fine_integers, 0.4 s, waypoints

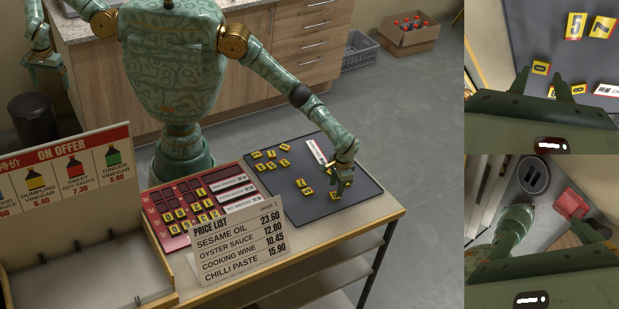R 273 -388 1100, 0 0 -100, 0 -100 0, 110. L 294 679 853, 0 -1 -100, -89 -45 0, 48. Base. Camera 1574 554 2140, -72 -15 -68, -22 97 3
27292,-38783,110030,-31411,6,7,11000,29409,67863,85335,26707,-16435,37,4783,0,0,0

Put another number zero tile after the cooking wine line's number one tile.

27298,-38812,110015,-31413,8,16,11000,29339,68001,82909,26715,-16506,-49,4783,17,-14,1
